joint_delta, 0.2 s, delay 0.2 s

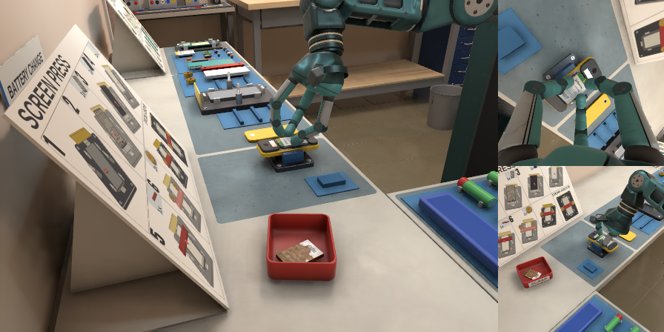R joints 31 8 92 34 -98 48, 474 -156 56, 44 -19 -88, 7 -97 25, 24, tips 0 -22 152, 13 8 150, -20 12 152. Torso joints 813. Camera 911 349 364, -49 -72 -49, -81 59 -5

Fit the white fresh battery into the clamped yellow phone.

R503489536505480505525t500489501i514508503m492504500
